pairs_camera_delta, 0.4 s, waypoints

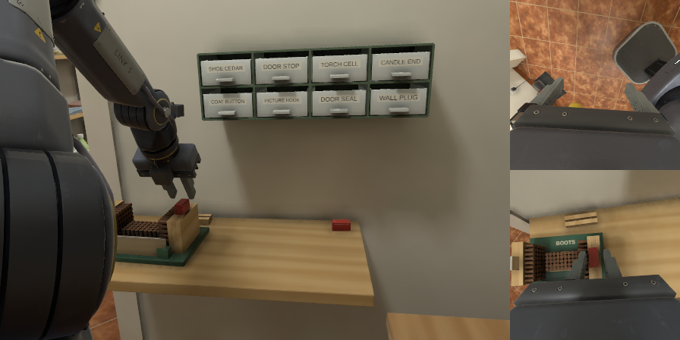R -149 44 806, 14 65 75, 98 2 -20, 30. L -595 23 508, 3 93 37, 63 27 -73, 110. Camera 395, -4 -96 -29

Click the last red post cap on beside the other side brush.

R: position x=+79 y=-6 z=+3 rotation rx=+1.0 ry=-1.4 rz=-0.6 grip=+24 | L: position x=+0 y=+0 z=+0
